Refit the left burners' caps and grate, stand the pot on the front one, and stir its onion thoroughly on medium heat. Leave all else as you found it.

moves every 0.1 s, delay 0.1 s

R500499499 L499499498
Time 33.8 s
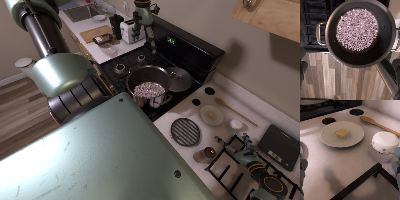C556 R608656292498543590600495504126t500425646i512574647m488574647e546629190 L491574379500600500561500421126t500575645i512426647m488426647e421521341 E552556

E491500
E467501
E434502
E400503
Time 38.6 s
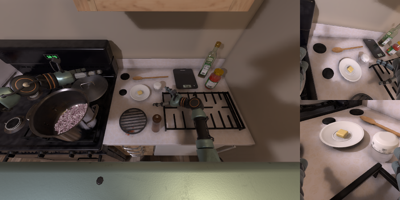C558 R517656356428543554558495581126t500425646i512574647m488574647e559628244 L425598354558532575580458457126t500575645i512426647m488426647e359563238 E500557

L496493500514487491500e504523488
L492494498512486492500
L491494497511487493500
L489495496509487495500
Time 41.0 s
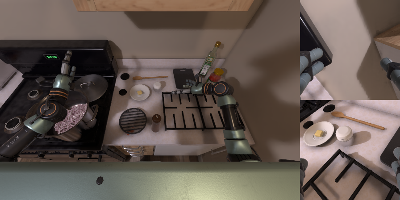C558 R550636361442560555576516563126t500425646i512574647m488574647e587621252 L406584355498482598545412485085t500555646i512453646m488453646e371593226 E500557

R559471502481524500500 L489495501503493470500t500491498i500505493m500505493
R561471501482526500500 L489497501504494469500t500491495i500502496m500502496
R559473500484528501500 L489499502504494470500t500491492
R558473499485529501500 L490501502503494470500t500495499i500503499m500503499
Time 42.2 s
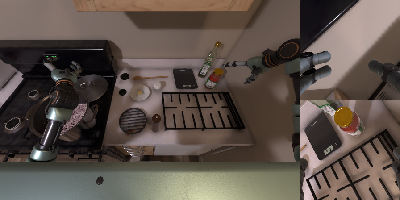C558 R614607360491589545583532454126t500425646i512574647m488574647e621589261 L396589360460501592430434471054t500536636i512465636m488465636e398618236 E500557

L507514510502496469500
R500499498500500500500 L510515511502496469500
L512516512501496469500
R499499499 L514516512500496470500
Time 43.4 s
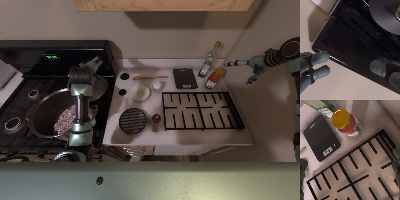C558 R614607359491589545582532452126t500425646i512574647m488574647e621588261 L420611379478554582429549449057t500537635i512463636m488463636e430623265 E500557

L534519516490492472500
L534520515488491473500
L534521513486490475500
L533522511484489476500
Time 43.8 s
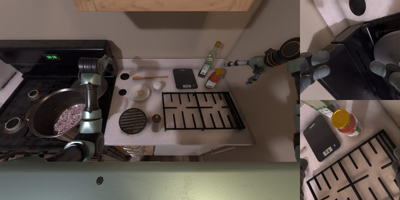C558 R614607359491589545582532452126t500425646i512574647m488574647e621588261 L432619385491568572454562436057t500537635i512463636m488463636e437619273 E500557

L530523508482487478500
L526525504480486481500
L520526500479484485500
L515528497477482488500
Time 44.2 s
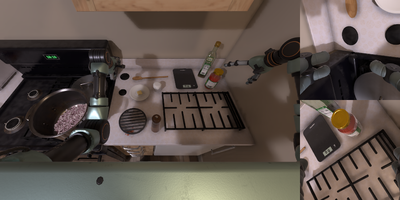C558 R614607359491589545582532452126t500425646i512574647m488574647e621588261 L445629388504585552486552416057t500537635i512463636m488463636e442612284 E500557

L507527492477481493500
L500527488477481496500
L493525485478481499500
L489522483479482501500
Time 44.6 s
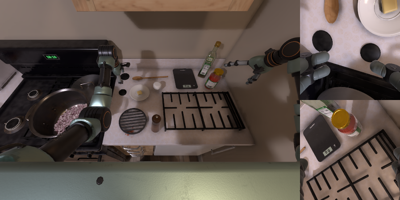C558 R614607359491589545582532452126t500425646i512574647m488574647e621588260 L450643384504598520519519404057t500537635i512463636m488463636e443601295 E500557

L489515486485487502500
L492510489490491502500
L495504494
L498500497499499500500
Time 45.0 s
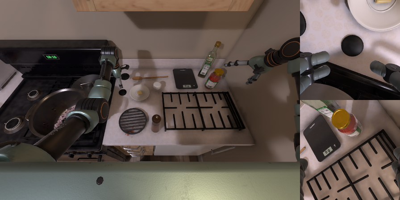C558 R614607359491589545582532452126t500425646i512574647m488574647e621588260 L446649379500600501535501406057t500537635i512463636m488463636e442596299 E500557

hold
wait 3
R498498498 L498499498
R498497497
hold
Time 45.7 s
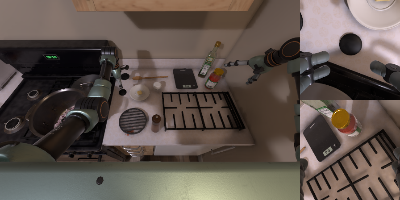C558 R614607359491589545582532452126t500425646i512574647m488574647e621588260 L446649379500600500536500407057t500537635i512463636m488463636e442596299 E500557

hold
L499499498
hold
R499500499 L499500498
R499506498e498510503 L499506498e500505502
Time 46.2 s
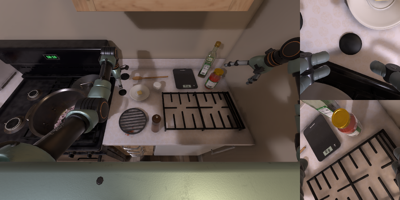C558 R614606359491589545582532452126t500425646i512574647m488574647e621588260 L446649379500600500536500407057t500537635i512463636m488463636e442596299 E500557

R498514498e498518503 L499515499e500514502
R498521498e498524503 L499521499e500520502
R499520499e498524503 L499520499e500519502
R499514499e498518503 L499514499e500514502
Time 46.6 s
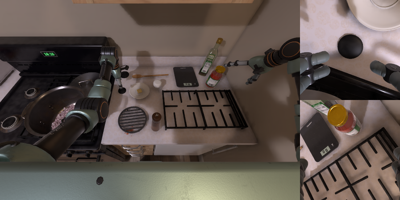C558 R614607359491589545582532452126t500425646i512574647m488574647e621587260 L446650379500600500536500407057t500537635i512463636m488463636e442595299 E500557

hold
R499499498
hold
hold
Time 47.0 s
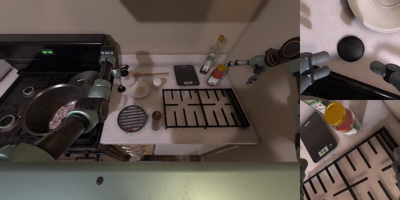C558 R614606359491589545582532453126t500425646i512574647m488574647e621588260 L446649379500600500536500407057t500537635i512463636m488463636e442596299 E500557

hold
L499504499
L499510498
L499518497500499500500
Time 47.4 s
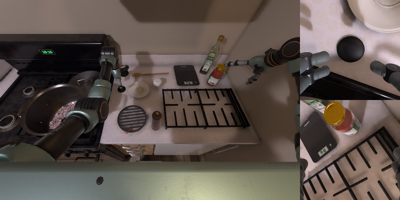C558 R614606359491589545582532452126t500425646i512574647m488574647e621588260 L446650379500600500535500407057t500537635i512463636m488463636e442596299 E500557

L498522496
L498522497
L499519498
L499514498
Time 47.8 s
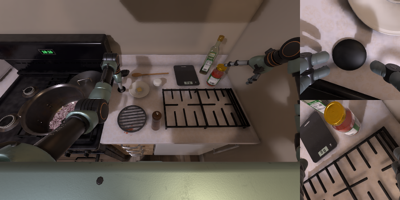C558 R614606359491589545582532453126t500425646i512574647m488574647e621588260 L446660378500600500536500407057t500537635i512463636m488463636e442597299 E500557

L499511498
L499507498
L499505499
hold
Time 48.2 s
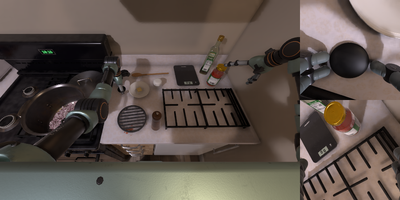C558 R614606359491589545582532452126t500425646i512574647m488574647e621588260 L446664378500600500536500407057t500537635i512463636m488463636e442597299 E500557

hold
Lt500500501
hold
Lt500498498i500505494m500505494
Lt500495496i500502499m500502499
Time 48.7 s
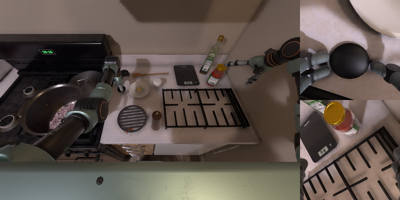C558 R614606359491589545582532453126t500425646i512574647m488574647e621588261 L445664379500600500536500407057t500538635i512464636m488464636e442596299 E500557

Lt500496499i500502500m500502500
Lt500495499i500502501m500502501
Lt500497500
hold
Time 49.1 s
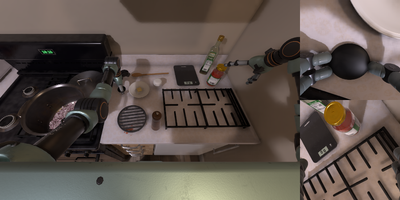C558 R614606359491589545582532453126t500425646i512574647m488574647e621588260 L445664378500600500536500407049t500533632i512467634m488467634e442597299 E500557

Li500502499m500502499
hold
L499500498t500498499
L499501498i500502499
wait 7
L499500498
hold
hold
hold
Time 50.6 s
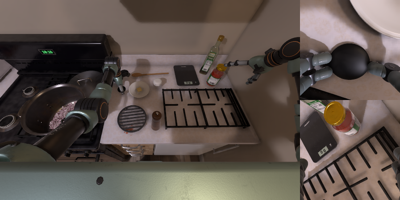C558 R614606359491589545582532453126t500425646i512574647m488574647e621588260 L445664378500600500536500407049t500533632i512467634m488467634e442597299 E500557

hold
hold
hold
Lt500498499
hold
hold
hold
hold
hold
hold
L499499498
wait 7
Lm500502499
hold
hold
Lt500497499i500503499
hold
Lt500496499i500504499m500503499
hold
Lt500495498i500505498m500504499
Lt500494498
Lt500493498i500506498m500505499
hold
L499498499t500492497i500507498m500506498
L499494499
L499489498
L499479498t500490497i500508498m500507498
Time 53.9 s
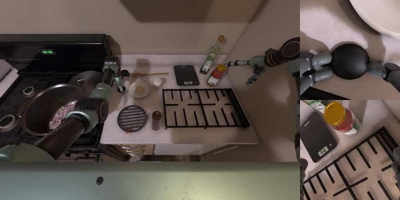C558 R614606359491589545582532452126t500425646i512574647m488574647e621588260 L445663378500600500536500407049t500533632i512467633m488467633e442597298 E500557

L498469499
L493461502501498500500t500489496i500509497m500508497
L487459504502495499500
L477461508503490499500t500488495i500510497m500510497
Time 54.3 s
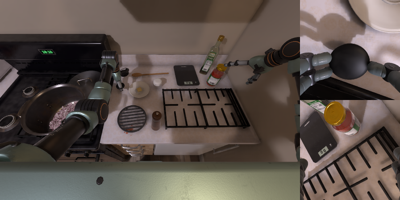C558 R614606359491589545582532453126t500425646i512574647m488574647e621588260 L445653378500600501537501407049t500533632i512467633m488467633e441597298 E500557

L468462511504486499500
L463462511505484499500t500487495i500511497
L463462510506484499500
L463461508506483498500t500486494i500512496m500511496
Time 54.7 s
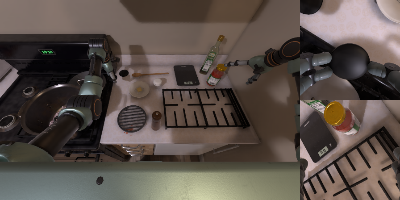C558 R614606359491589545582532452126t500425646i512574647m488574647e621588260 L432636383501600507555506417049t500533632i512467633m488467633e432593301 E500557

L464461506507483498500
L464462505508482498500t500484493i500513495m500512496
L466465503508483497500
L466466502508483497500
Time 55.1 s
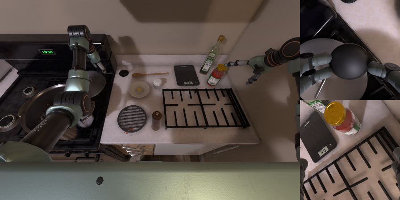C558 R614606359491589545582532453126t500425646i512574647m488574647e621588260 L419622387500599516572511431049t500533632i512467633m488468633e425591302 E500557

L467468501508483497500t500483492i500515495m500514495
L470470500509483496500
L472472498509483496500t500482492
L475476497509484496500
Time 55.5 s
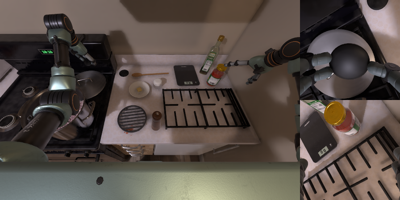C558 R614606359491589545582532452126t500425646i512574647m488574647e622588260 L406609388500596528587514452049t500533632i512467633m488468633e415588301 E500557

L478479497509486496500t500481491i500516494m500515495
L484485497507489497500
L489490498505493498500t500480490i500517494m500516494
L495495499502497498500
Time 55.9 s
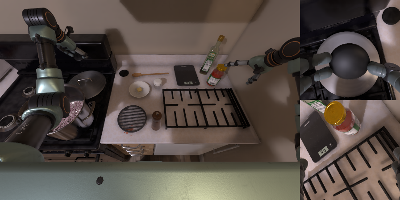C558 R614606359491589545582532453126t500425646i512574647m488574647e622588260 L397601388498592539595513472049t500533632i512467633m488468633e408588298 E500557

L498498499501499499500
hold
hold
L500498498
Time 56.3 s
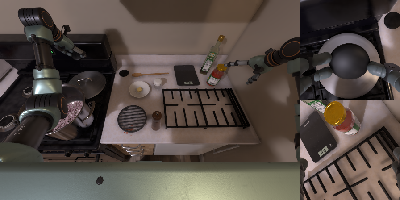C558 R614606359491589545582532452126t500425646i512574647m488574647e621588260 L396600388499591541596512475049t500533632i512467633m488467633e407588297 E500557

hold
L500498498
L500498497
hold
L500499498
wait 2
B496501505
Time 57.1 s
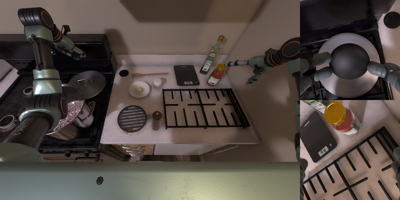C558 R614606359491589545582532452126t500425646i512574647m488574647e622588260 L396600388499591541596512475049t500533632i512467633m488467633e407589297 E500557

B484504518
B468508537
B455511552
B448512561
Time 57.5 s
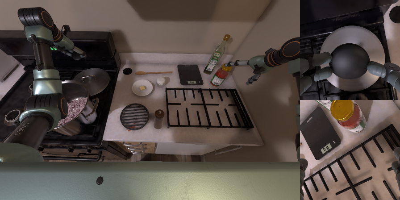C558 R613607358491589544582532452126t500425646i512574647m488574647e619587256 L396600386498592540596513475049t500533632i512467633m488468633e402589289 E500557

B446512562
B456510552
B469507537
B486503518
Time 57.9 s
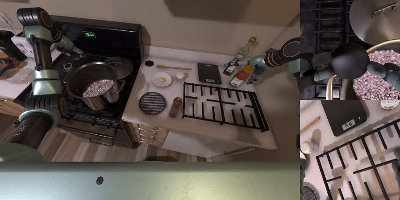C557 R615605359492589546582532453126t500425646i512574647m488574647e624588262 L397599388499591541596512475049t500533632i512467633m488468633e409589299 E500557

B498500509
B505500513
B506501525
B506502535
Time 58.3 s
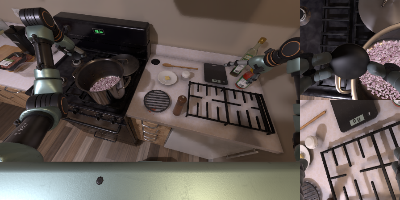C558 R614607359491589545582532452126t500425646i512574647m488574647e620588261 L396600388499591541596512475049t500533632i512467633m488468633e406588297 E500557

B507503545
B508504554
B509504562
B510504569
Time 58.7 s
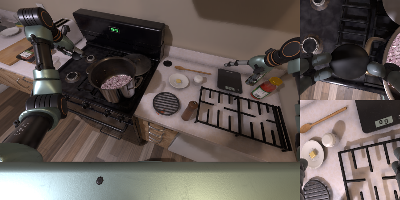C558 R614606359491589545582532453126t500425646i512574647m488574647e621588264 L396600388499591541596512475049t500533632i512467633m488468633e405589296 E500557

B512504576
B513504579
Lt500479490i500518494m500517495 B513505582
B513505585
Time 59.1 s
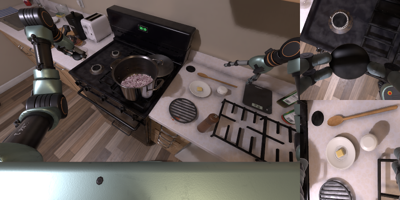C558 R614607359491589545582532452126t500425646i512574647m488574647e621588260 L396600388499591541596512475049t500533632i512467633m488468633e406589297 E500557

B513506586
B513505584
B513505584
B512504579
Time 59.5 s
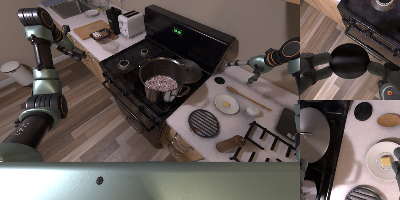C558 R614606359491589545582532452126t500425646i512574647m488574647e622588260 L396600388499591541596512475049t500533632i512467633m488468633e407589297 E500557

B511504572
B511504566
B510504560
B508503551
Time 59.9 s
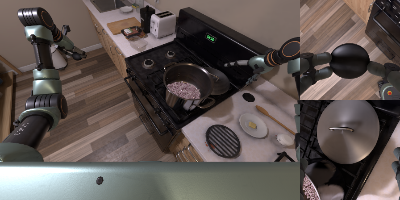C558 R614606359491589545582532452126t500425646i512574647m488574647e622588260 L396600387499591541596512475048t500533632i512467633m488468634e407589297 E500557

B506502542
B505501532
B504501522
B502501511
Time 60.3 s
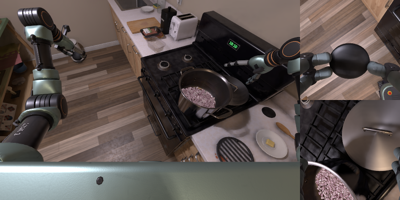C558 R614606359491589545582532452126t500425646i512574647m488574647e622588260 L396600387499591541596512475048t500533632i512467633m488468634e407589297 E500557

hold
hold
hold
hold
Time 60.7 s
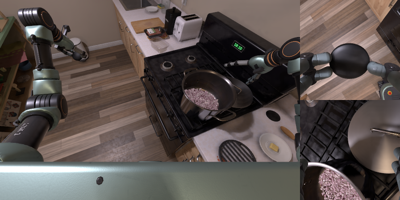C558 R614606359491589545582532452126t500425646i512574647m488574647e622588260 L396600388499591541596512475048t500533632i512467633m488468634e407589297 E500557

hold
hold
R504501495498502499500t500506500i500494500m500494500
R511504490496504498500t500512500i500488500m500488500
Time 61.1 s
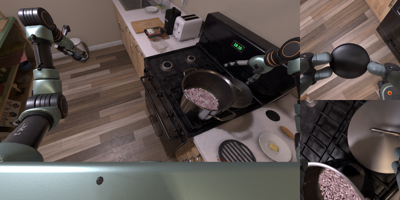C558 R614606359491589545582532452126t500425646i512573647m488573647e622588260 L396600388499591541596512475048t500533632i512467633m488468634e407589297 E500557

R522510482493508495500t500511500i500489500m500489500
R531514475490512493500t500509499i500490499m500490499
R538517468487515491500t500507500i500489500m500489500
R542517465486517490500t500506500i500489500m500489500
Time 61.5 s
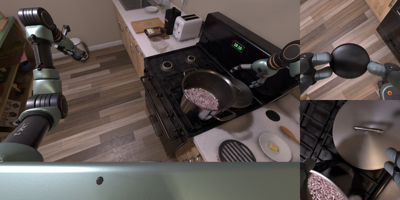C558 R622610353501593537578522441105t500438646i512560647m488560647e624586257 L396600388499591541596512475048t500533632i512467633m488468634e407589297 E500557

R545516462486518489500t500506500i500488500m500488500
R545514460486519488500t500507500i500489500m500489500
R545512459487519487500t500507500i500489500m500489500
R545509459488518486500t500508500i500488500m500488500
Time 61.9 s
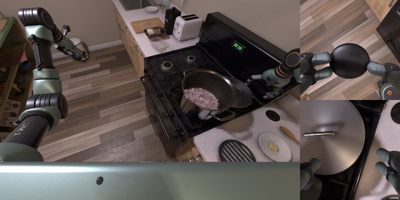C558 R641617338522596515562498422083t500446646i512546647m488546647e627582252 L396600388499591541596512475048t500533632i512467633m488468634e407589297 E500557

R546507460490517485500t500509500i500490500m500490500
R547506460491517485500t500509500i500495500m500495500
R548507463492515485500t500509500i500497500m500497500
R549508466494512485500i500499500m500499500
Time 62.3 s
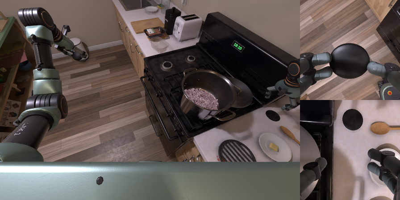C558 R660621322542591493538476411061t500456646i512535647m488535647e630577246 L396600388499591541596512475048t500533632i512467633m488468634e407589297 E500557

R550515473498508486500t500507499i500492499m500492499
R551522480502502488500t500503500i500499500m500499500
R547532493506494493500t500506499i500497499m500497499
R542539504510488497500t500502500i500503500m500503500
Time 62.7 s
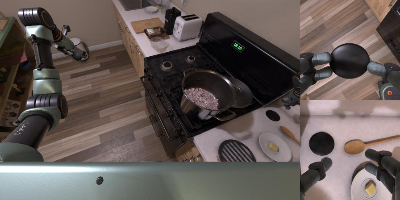C558 R681627311556581484522467408049t500464645i512530646m488530646e632574242 L396600388499591541596512475048t500533632i512467633m488468634e407589297 E500557

R530541514514484500500
R520538519515482501500
R510527518513484501500
R504516513509489501500 Lt500479488i500517494
